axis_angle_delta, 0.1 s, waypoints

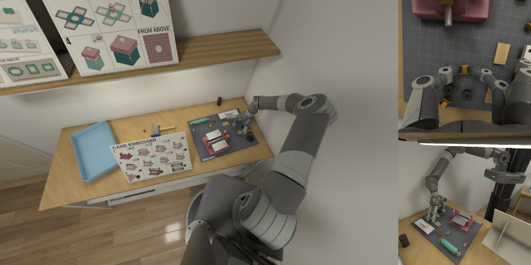R 628 99 36, -19 22 -96, 72 69 1, 30, tips 0 -28 176, 30 115 165, 0 26 178, -30 115 165. Base. Head 20 61. Camera 2 179 977, 46 17 -87, 35 -94 0

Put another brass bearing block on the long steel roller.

position: 0.0 0.0 1.9; rotation: -0.95 -0.25 -0.17 0.6; gripper: 3.2; thumb: 0.0 -0.1 0.0; index: 0.0 0.9 -0.7; middle: 0.0 0.1 0.0; ring: 0.0 0.9 -0.7
base: 0.0 0.0 0.0
head: -0.2 -0.1
